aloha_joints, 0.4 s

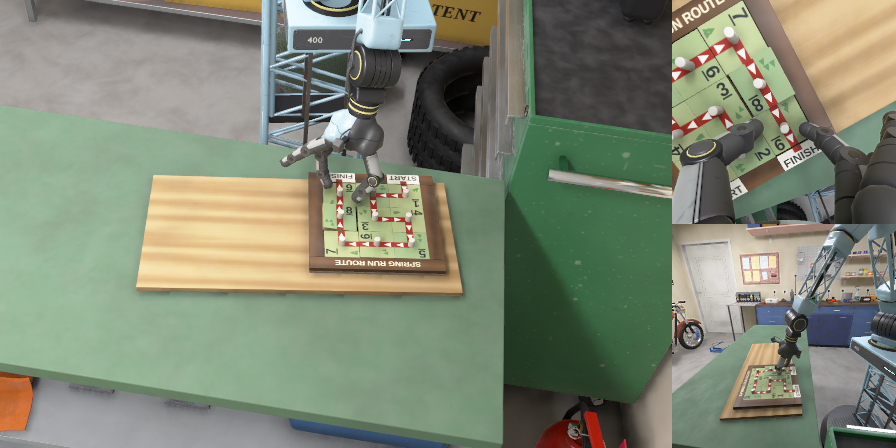R joints -17 24 -17 130 -12 17 139, 595 -36 55, 19 -17 -97, -60 -80 3, 48, tips 0 -40 175, 30 124 157, 0 31 178, -30 124 157. Torso joints 549. Base. Camera 1871 -282 1320, -67 13 -73, 11 99 7
[-0.290, 0.415, -0.303, 2.268, -0.208, 0.291, 2.426, 0.31, 0.000, -0.040, 0.175, 0.030, 0.124, 0.157, 0.000, 0.031, 0.178, -0.030, 0.124, 0.157, 0.549, 0.000, 0.000, 0.000]

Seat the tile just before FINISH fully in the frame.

[-0.296, 0.367, -0.308, 2.254, -0.204, 0.353, 2.414, 0.27, 0.000, -0.033, 0.176, 0.030, 0.124, 0.157, 0.000, 0.031, 0.178, -0.030, 0.124, 0.156, 0.549, 0.000, 0.000, 0.000]
